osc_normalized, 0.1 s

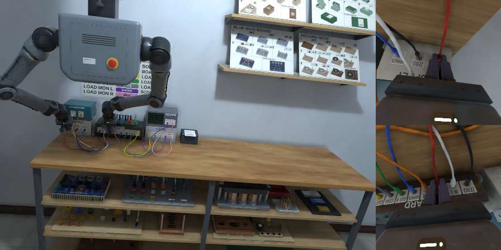R 474 40 856, 42 -1 -91, 3 100 0, 10. L 481 311 857, 65 -2 -76, 4 100 1, 10. Base. Camera -1294 -247 1549, 94 -12 -32, -9 -99 11

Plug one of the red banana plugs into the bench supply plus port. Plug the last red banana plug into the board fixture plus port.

[0.000, 0.000, 0.000, -0.002, 0.004, -0.001, 1.00, -0.068, 0.004, -0.004, 0.005, 0.030, 0.003, 1.00, 0.000, 0.000, 0.000]
